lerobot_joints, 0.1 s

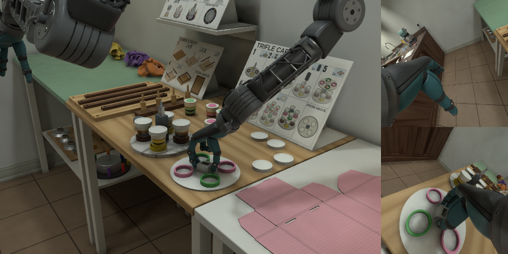R joints -24 19 -51 89 -52 -50 88, 189 -79 28, -1 1 -100, 100 -9 -1, 41, tips 15 18 124, 24 74 126, 6 74 125, -10 40 66. L joints 28 15 -32 82 9 -66 31, 632 148 282, 0 0 -100, -100 0 0, 96, tips 15 12 123, 21 -106 124, 4 -106 125, -13 -107 122. Torso joints 768. Base. Camera -246 750 551, 46 -79 -40, -87 -50 -1
{"right_j1.pos": -23.7, "right_j2.pos": 18.9, "right_j3.pos": -50.8, "right_j4.pos": 88.9, "right_j5.pos": -51.8, "right_j6.pos": -49.7, "right_j7.pos": 88.2, "right_grip.pos": 43, "right_thumb_x.pos": 15.5, "right_thumb_y.pos": 18.2, "right_thumb_z.pos": 124.4, "right_index_x.pos": 23.9, "right_index_y.pos": 74.2, "right_index_z.pos": 125.7, "right_middle_x.pos": 6.1, "right_middle_y.pos": 73.9, "right_middle_z.pos": 125.2, "right_ring_x.pos": -9.8, "right_ring_y.pos": 40.4, "right_ring_z.pos": 65.8, "left_j1.pos": 27.9, "left_j2.pos": 15.2, "left_j3.pos": -32.1, "left_j4.pos": 81.6, "left_j5.pos": 8.5, "left_j6.pos": -66.0, "left_j7.pos": 30.9, "left_grip.pos": 100, "left_thumb_x.pos": 15.0, "left_thumb_y.pos": 12.0, "left_thumb_z.pos": 123.1, "left_index_x.pos": 21.1, "left_index_y.pos": -105.6, "left_index_z.pos": 124.2, "left_middle_x.pos": 4.0, "left_middle_y.pos": -106.2, "left_middle_z.pos": 125.3, "left_ring_x.pos": -12.6, "left_ring_y.pos": -106.9, "left_ring_z.pos": 121.5, "t1.pos": 767.9, "forward.pos": 0.0, "left.pos": 0.0, "turn_left.pos": 0.0}

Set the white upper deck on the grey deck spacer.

{"right_j1.pos": -23.7, "right_j2.pos": 18.9, "right_j3.pos": -50.8, "right_j4.pos": 88.6, "right_j5.pos": -51.9, "right_j6.pos": -49.6, "right_j7.pos": 88.4, "right_grip.pos": 34, "right_thumb_x.pos": 15.5, "right_thumb_y.pos": 22.2, "right_thumb_z.pos": 124.4, "right_index_x.pos": 23.9, "right_index_y.pos": 68.2, "right_index_z.pos": 125.7, "right_middle_x.pos": 6.1, "right_middle_y.pos": 68.9, "right_middle_z.pos": 125.2, "right_ring_x.pos": -9.8, "right_ring_y.pos": 40.4, "right_ring_z.pos": 65.9, "left_j1.pos": 27.9, "left_j2.pos": 15.2, "left_j3.pos": -32.1, "left_j4.pos": 81.6, "left_j5.pos": 8.6, "left_j6.pos": -66.0, "left_j7.pos": 30.9, "left_grip.pos": 100, "left_thumb_x.pos": 15.0, "left_thumb_y.pos": 11.9, "left_thumb_z.pos": 123.1, "left_index_x.pos": 21.1, "left_index_y.pos": -105.6, "left_index_z.pos": 124.2, "left_middle_x.pos": 4.0, "left_middle_y.pos": -106.2, "left_middle_z.pos": 125.3, "left_ring_x.pos": -12.6, "left_ring_y.pos": -106.9, "left_ring_z.pos": 121.5, "t1.pos": 768.0, "forward.pos": -0.1, "left.pos": 0.1, "turn_left.pos": 0.0}
